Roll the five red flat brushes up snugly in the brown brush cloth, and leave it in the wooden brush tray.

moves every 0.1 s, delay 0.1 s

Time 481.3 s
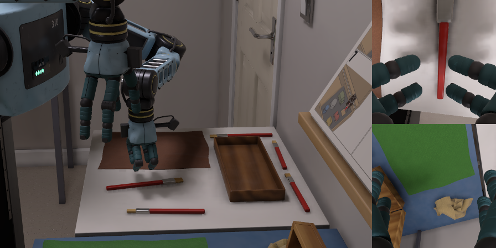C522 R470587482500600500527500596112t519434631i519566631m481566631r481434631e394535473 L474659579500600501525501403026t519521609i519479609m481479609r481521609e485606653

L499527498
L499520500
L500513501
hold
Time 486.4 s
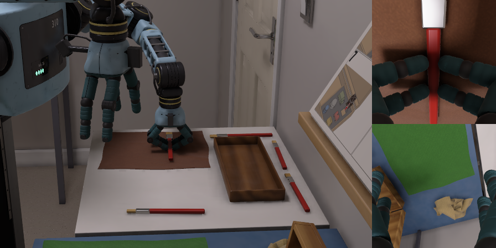C522 R470587482500600500527500596112t519434631i519566631m481566631r481434631e394535473 L490670631500600500600500505008t519512608i519487608m481487608r481512608e460592698

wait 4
L500499499
hold
hold
hold
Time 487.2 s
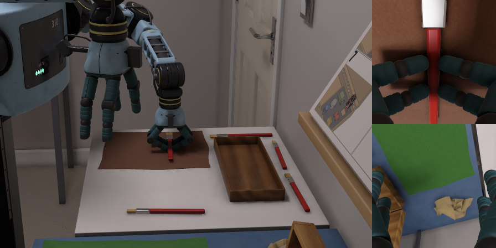C522 R470587482500600500527500596112t519434631i519566631m481566631r481434631e394535473 L490670631500600500600500505008t519512608i519487608m481487608r481512608e460593698

hold
Lt500499499i500501499m500501499r500499499
Lt500501500i500501500m500501500r500501500
Lt500502500i500498500m500498500r500502500
Lt500504500i500496500m500496500r500504500
Lt500509500i500491500m500491500r500508500
Lr500508500
hold
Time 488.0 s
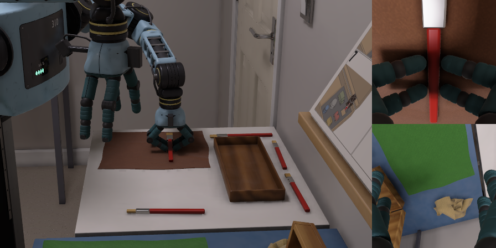C522 R470587482500600500527500596112t519434631i519566631m481566631r481434631e394535473 L490670630500600500600500505016t519516608i519484608m481484608r481516608e460593698

Li500498500
L499494500m500499501r500501501
L499485500
L499473495500504500500
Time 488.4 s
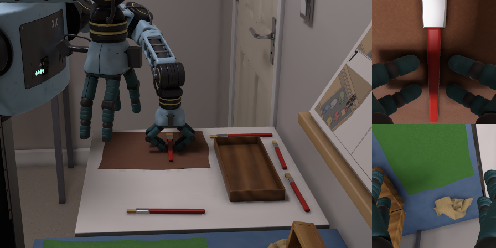C522 R470587482500600500527500596112t519434631i519566631m481566631r481434631e394535473 L490670630500600500600500505027t519522609i519478609m481478609r481522609e460593698

L499462486501511500500
L499462471501520500500
L499471454500528500500e532514470
L498483440500533500500
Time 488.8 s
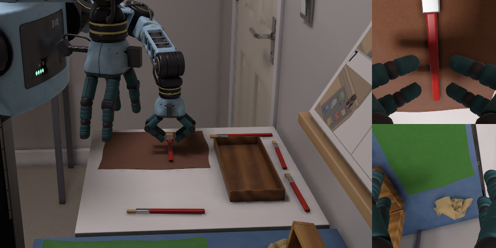C522 R470587483500600500527500596112t519434631i519566631m481566631r481434631e394535473 L490662628500600500600500499027t519522609i519478609m481478609r481522609e462592697

L499493433500536500500
L498498430500537500500
L498500429500538500500
L498501429500538499500
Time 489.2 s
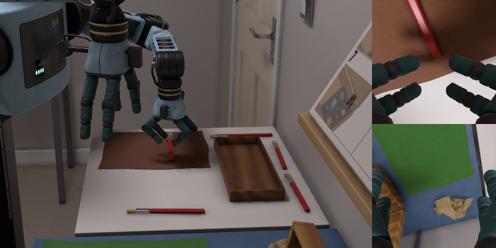C522 R470587482500600500527500596112t519434631i519566631m481566631r481434631e394534473 L490656608500600500592500461027t519522609i519478609m481478609r481522609e474599683

L498501429499538499500
L498501429499537499500
L498502429499537499500
L499502429499537499500
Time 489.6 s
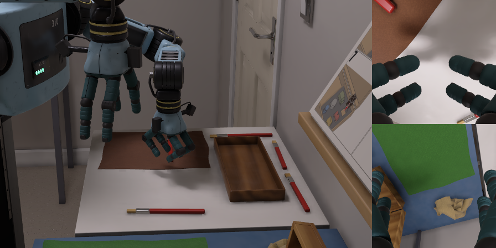C522 R470587482500600500527500596112t519434631i519566631m481566631r481434631e394534473 L490657589500600501573501431027t519522609i519478609m481478609r481522609e484604662

L499502429499537499500
L499502431499537500500
L499501433499536500500
L498502440499532500500
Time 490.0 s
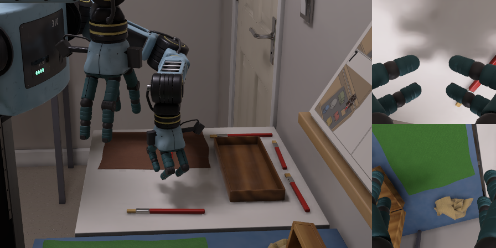C522 R470587482500600500527500596112t519434631i519566631m481566631r481434631e394534472 L490658564500600501536501407027t519522609i519478609m481478609r481522609e488604640

L499501450498527499500
L499501465498519499500
L500500480
hold
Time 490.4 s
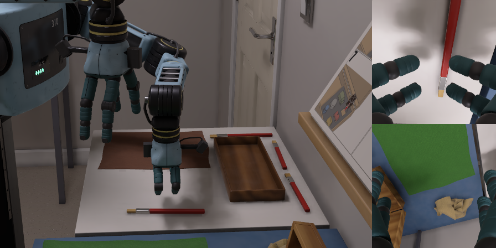C522 R470588482500600500527500596112t519434631i519566631m481566631r481434631e394534473 L490658547500600501505501400027t519522609i519478609m481478609r481522609e486601623

hold
hold
hold
L499510501
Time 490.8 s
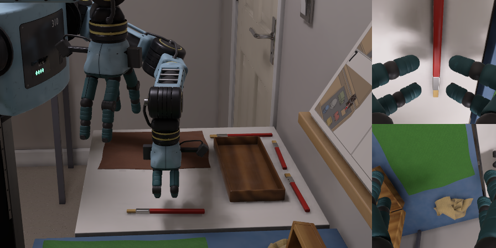C522 R470587482500600500527500596112t519434631i519566631m481566631r481434631e394534473 L490658545500600500501500400027t519522609i519478609m481478609r481522609e486601621

L499521502
L499529502500501500500
L500531502
L500526502
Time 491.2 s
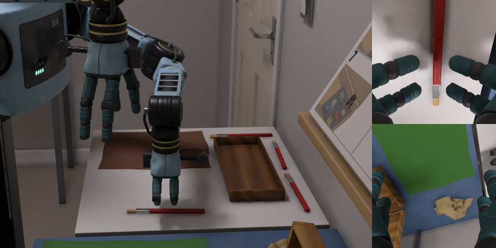C522 R470587482500600500527500596112t519434631i519566631m481566631r481434631e394534472 L490663545500600500501500400027t519522609i519478609m481478609r481522609e485603621

L500520502
L499513502
hold
hold
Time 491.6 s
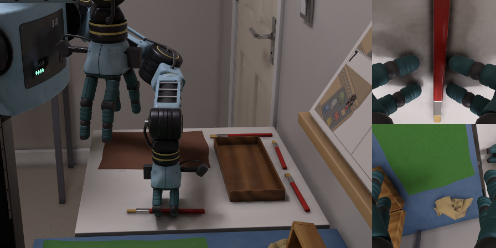C522 R470587482500600500527500596112t519434631i519566631m481566631r481434631e394534472 L490670545500600500500500400027t519522609i519478609m481478609r481521609e483605621

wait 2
Lt500496500i500504500m500505500r500495500
Li500504501
Lt500496501i500504501
Lt500496501i500504501m500504501r500496501
